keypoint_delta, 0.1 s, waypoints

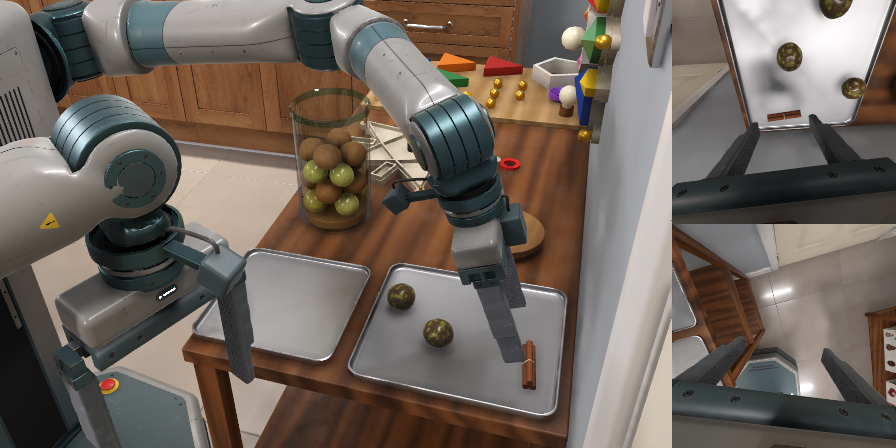R -160 470 400, 0 100 0, -67 0 -74, 128. L 185 561 594, 32 94 -7, 23 -1 97, 82. Base. Camera 636, -3 56 83, 100 5 0

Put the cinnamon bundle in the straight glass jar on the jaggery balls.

R500500501500499501501499499 L501505499505499499505498499 B500500500
